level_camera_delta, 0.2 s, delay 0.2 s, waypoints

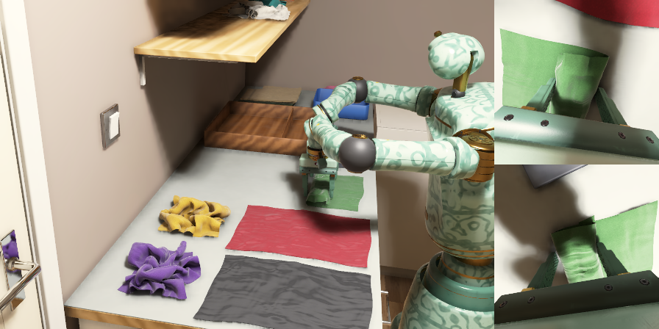R 277 721 1629, 5 100 -2, 97 -6 -25, 67. L 243 722 1484, 7 100 -2, -97 8 24, 68. Base. Camera 740, 1 39 92, 100 -3 0

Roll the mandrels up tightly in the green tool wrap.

R505500500500499499495 L505501499500500501491 B500500500
